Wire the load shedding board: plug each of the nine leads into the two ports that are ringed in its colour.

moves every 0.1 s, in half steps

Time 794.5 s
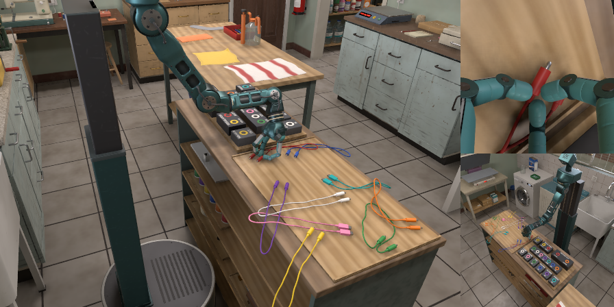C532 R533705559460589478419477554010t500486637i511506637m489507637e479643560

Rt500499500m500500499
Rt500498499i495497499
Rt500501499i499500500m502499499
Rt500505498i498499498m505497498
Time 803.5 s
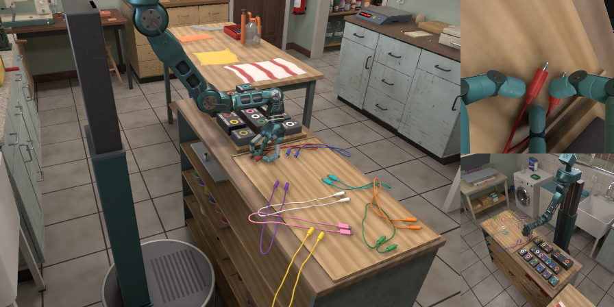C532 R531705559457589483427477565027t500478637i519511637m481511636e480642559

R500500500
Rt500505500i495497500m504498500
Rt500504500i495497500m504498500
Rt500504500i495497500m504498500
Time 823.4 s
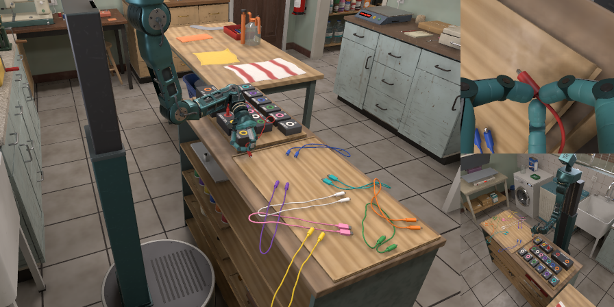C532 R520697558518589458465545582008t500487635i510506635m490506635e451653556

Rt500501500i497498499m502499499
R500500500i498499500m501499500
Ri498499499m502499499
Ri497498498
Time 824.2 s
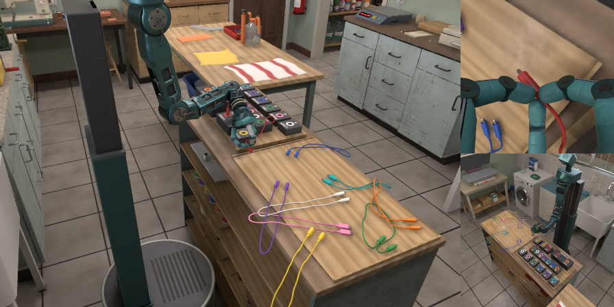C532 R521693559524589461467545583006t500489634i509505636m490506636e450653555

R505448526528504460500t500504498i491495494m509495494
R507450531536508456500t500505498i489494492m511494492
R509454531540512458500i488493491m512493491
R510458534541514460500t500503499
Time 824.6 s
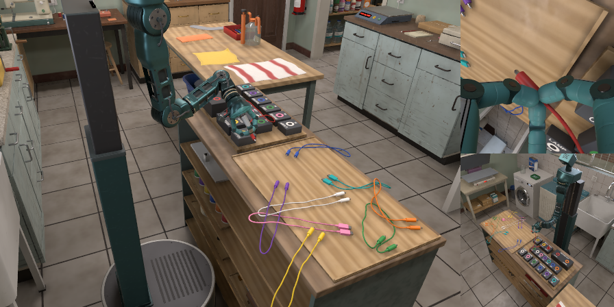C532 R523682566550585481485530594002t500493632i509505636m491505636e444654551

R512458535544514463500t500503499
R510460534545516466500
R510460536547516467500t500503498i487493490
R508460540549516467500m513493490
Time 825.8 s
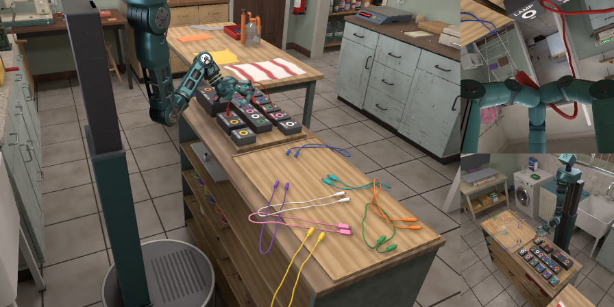C532 R523658603590537521516425565001t500494633i509505637m491505637e443654553

R465490596551526500500t500507496i483490486m517490486
R463496595546530503500t500507495i482490484m518490484
R462500593542536503500
R462500588538540502500t500508495i482489484
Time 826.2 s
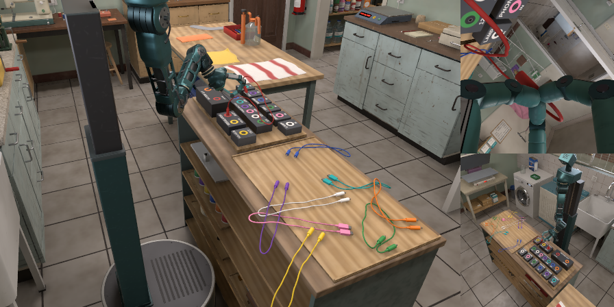C532 R515656624594532511527409530001t500494633i509505637m491505637e446651567

R461500584535542503500
R460502581532544506500
R459504579529548509500m518489484
R452506576528548515500i481489483
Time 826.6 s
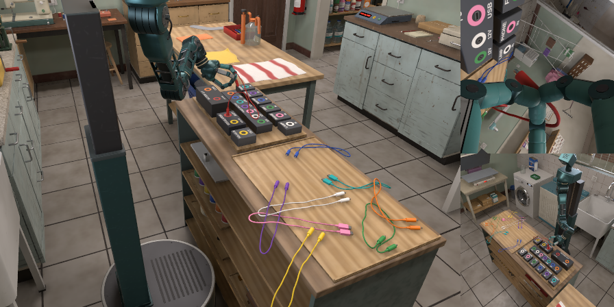C532 R506657642593535487535406496000t500494633i509505638m491505637e447643588

R443510575526548521500
R434520560522548526500
R424532541517548528500t500508494m519489483
R434542522512538530500
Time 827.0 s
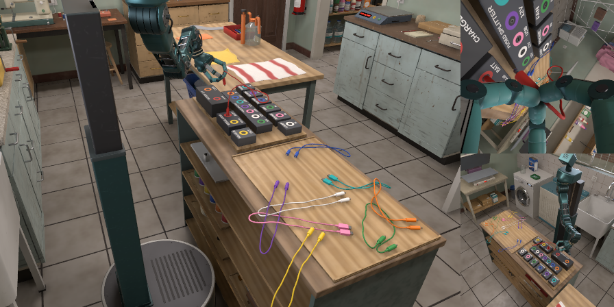C532 R491662655575554462543416467000t500494633i509505638m491505638e447629606

R462546511509524531500
R487538501506514524500
R499520497
R500506500500500504500t500507495i483490485m517490485
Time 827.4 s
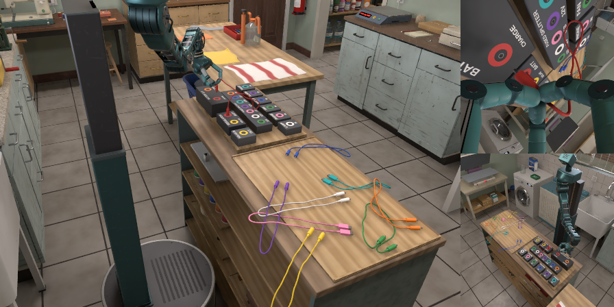C532 R486670656561566456551425458000t500494633i509505638m491505638e449626609

R500500500t500505497i485491488m514492488
R500498500
hold
hold
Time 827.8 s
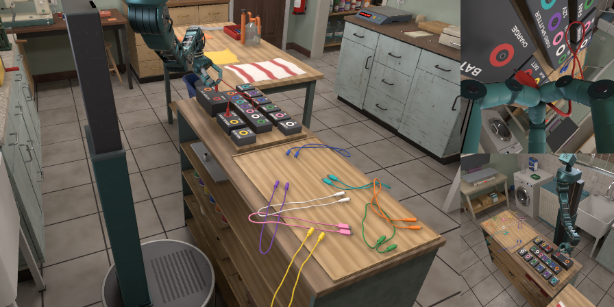C532 R485670656560567456552426458000t500494634i508505638m491505638e449626609

hold
hold
hold
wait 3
R498520510499500497500
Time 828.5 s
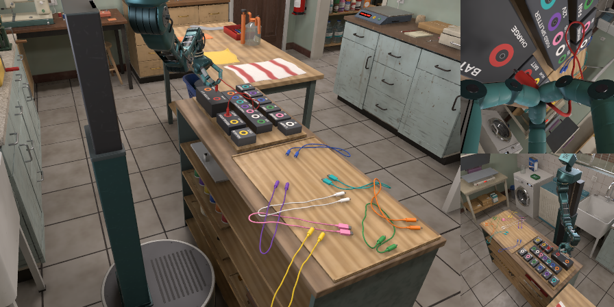C532 R486670656560567456552426458000t500494634i508505638m491505638e449626609

R495538518496500494500
R496532509t500506496i484491487m515491487
R501516498t500507495i483490485m517490485
R504508489i484491486m516491486
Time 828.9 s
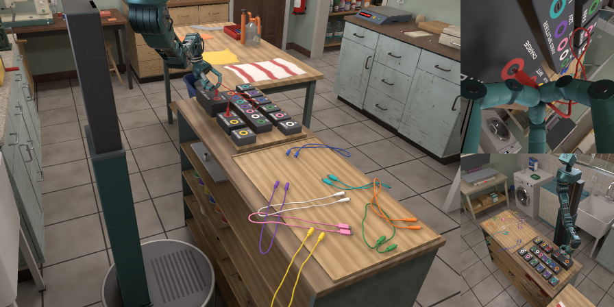C532 R485676658562564455550423460000t500494634i508505638m491505638e448623611

R505506487t500505497i485491488m515492488
R505506487
R504508491
R500510496t500506496
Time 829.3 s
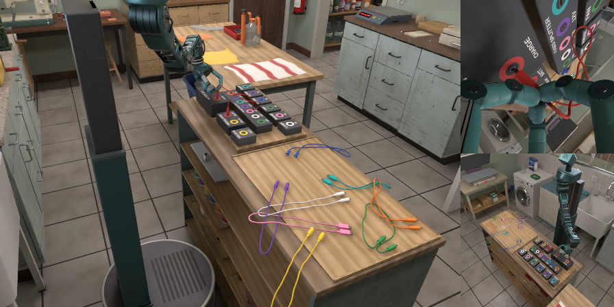C532 R486678655562564455550424459000t500494634i508505638m491505638e449626609

R499510502i485491487
R499514502m516491487
R499520502t500507495i483490485m517490485
R499524502t500508494i481489483m519489483
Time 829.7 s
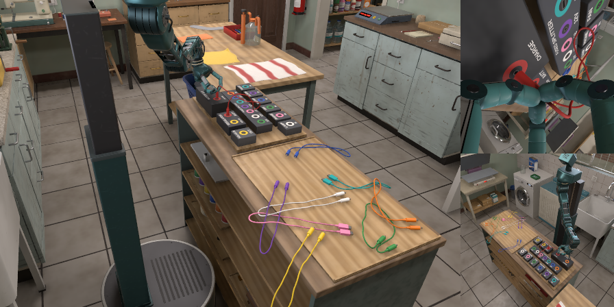C532 R486679656562564455550423459000t500495634i509505638m491505638e449625610

R500528500t500509493i480489482m520489482
hold
hold
hold
hold
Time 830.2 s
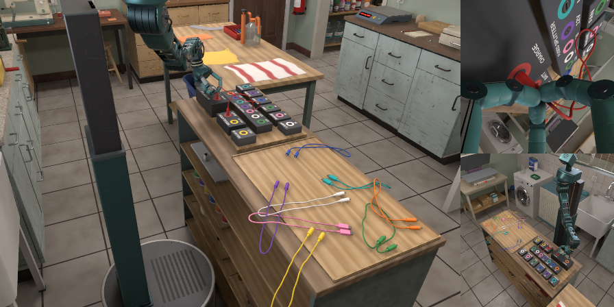C532 R486680656562564455549423459000t500495634i509505638m491505638e449625610

R503510499
R503500497
R503498497
hold
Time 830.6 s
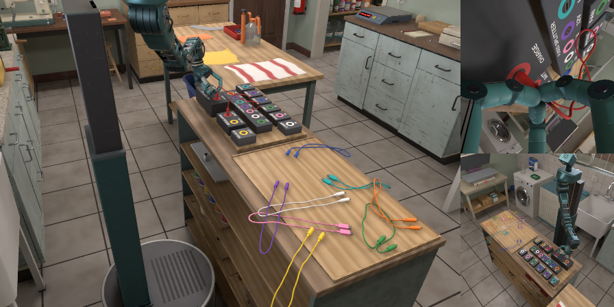C532 R486680656562564455550424459000t500495634i509505638m491505638e449626609

hold
hold
Rt500503496i487492487m513492487
R500498500t500493501i499499495m501499495
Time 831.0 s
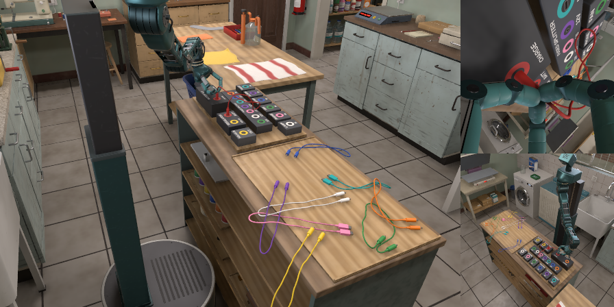C532 R486680655562564455550424459000t500494634i508505638m491505638e449625609

Rt500486502i508505498m492505498
Rt500486503i510506499m490506499
Rt500488503i511506500m490506500
Rt500495501i505503501m495503501
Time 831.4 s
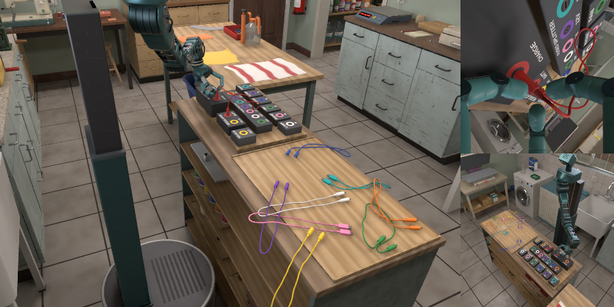C532 R486679655562564455550424459025t500479636i518510636m482510636e449625609

Rt500499500i501501500m499501500
hold
R500498500
R500496500
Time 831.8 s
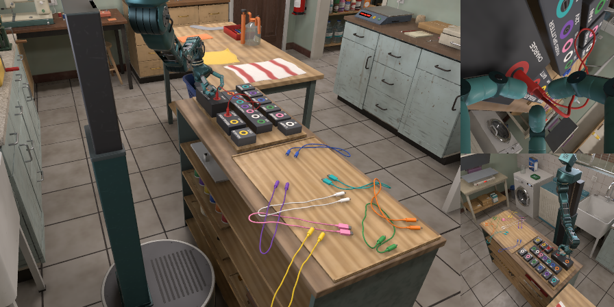C532 R486679656562564455550424459025t500479636i518510636m482510636e449626609

R500494500
R500490500
R499486502
R497482503
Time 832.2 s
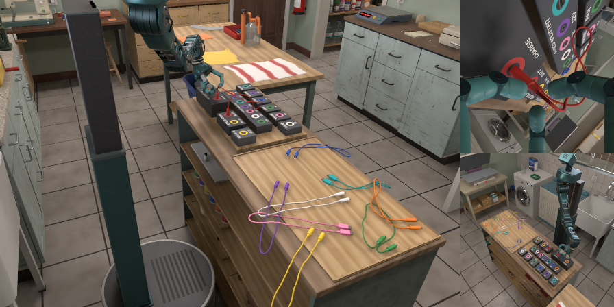C532 R486677656562564455550424459025t500479636i518510636m482510636e449625609

R489470506
R483458511
R479442515
R476436517
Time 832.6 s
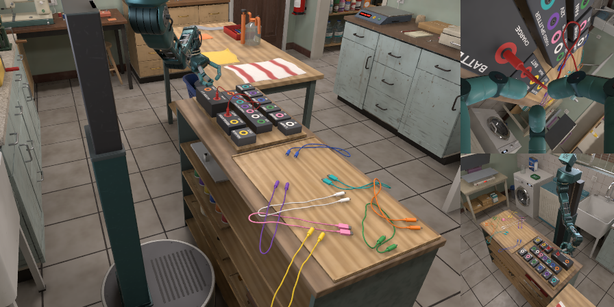C532 R482666659562565455550424459025t500479636i518510636m482510636e447623612

R483458511
hold
R502500501
R502500501
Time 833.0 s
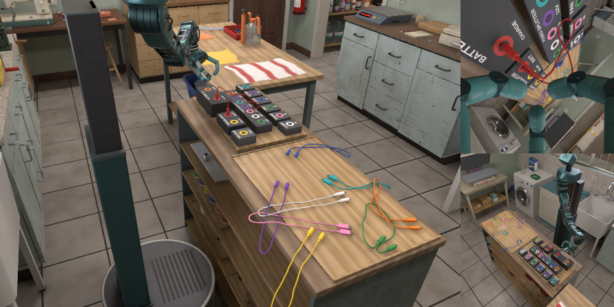C532 R481663660562564455550424459025t500479636i518510636m482510636e446621613

R503496499501502498500t500498500i501501500m499501500
R505478498504512491500
R514460497507526481500
R546456488513538477500
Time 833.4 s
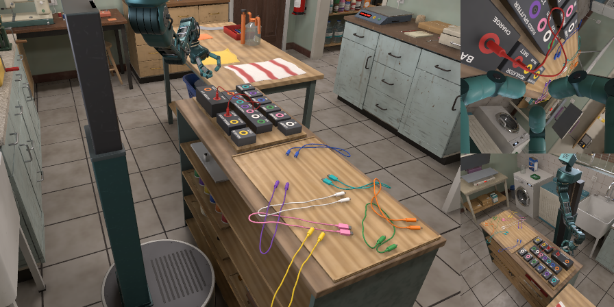C532 R483657659561561449537421450028t500478636i519511636m481511636e446619615

R580462477517544479500
R598472463518544481500
R602482453517542485500
R600490442514542486500
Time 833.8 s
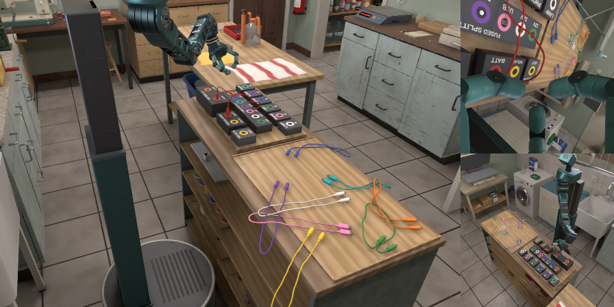C532 R504652650550561438507426433028t500477636i519511636m481511636e456619613

R594492435512544485500
R589494429512544485500
R586496426514542486500
R585498424515540489500
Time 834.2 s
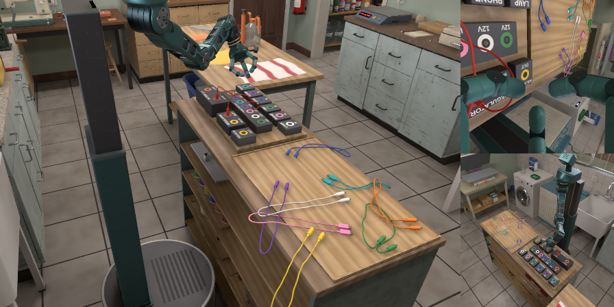C532 R523651634534563430476434429028t500477636i519511636m481511636e468621607

R585498419515538489500
R583500418517534489500
R578506419518532492500
R577514418518532492500
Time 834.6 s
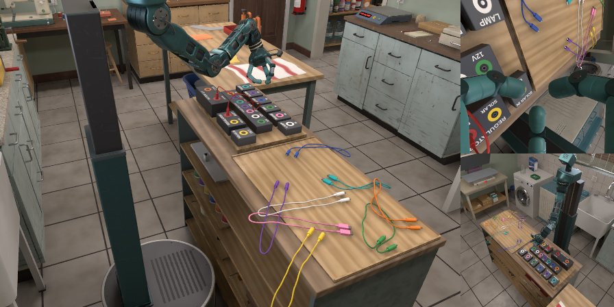C532 R540652616520571432453446430028t500477636i519511636m481511636e479624597

R575522415517530489500
R569534415517528489500
R562546417519528490500
R552560421517526489500
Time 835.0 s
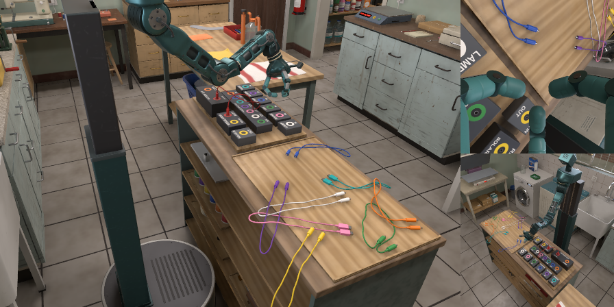C532 R555660598511578439434459437028t500477636i519511636m481511636e487628585

R541574428516524491500
R530586434516520493500
R520592441516518493500
R515596444516518493500
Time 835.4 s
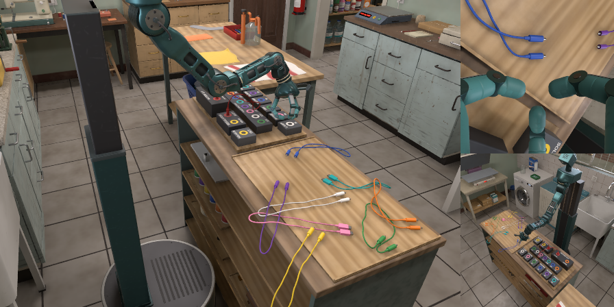C532 R560677585506584446424469443028t500477636i519511636m481511636e487634574

R515592446516516493500
R511578455514512497500
R507558466510508497500
R502530484
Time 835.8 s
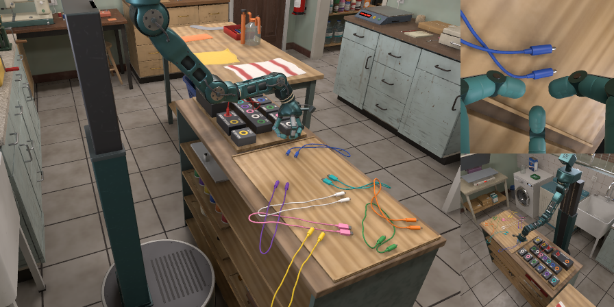C532 R563695575503589454417476449028t500477636i519511636m481511636e486637567

R500510496
R499500502501500498500
hold
hold
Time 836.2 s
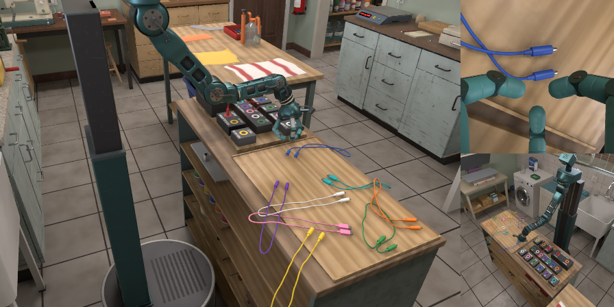C532 R563696575504589455417477449028t500477636i519511636m481511636e485638566

R501524481500506500500
R500546468500510500500
R499546474500508500500
R500534489
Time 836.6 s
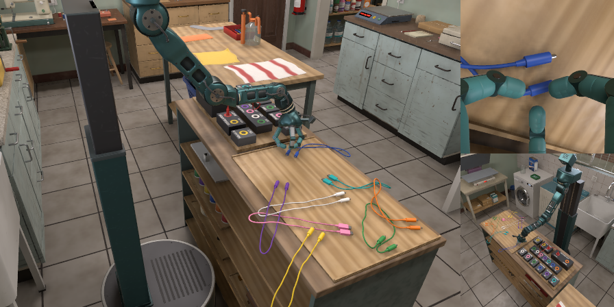C532 R563704570501589454415477453028t500477636i519511636m481511636e486638565

R501524498
R500516500
hold
hold
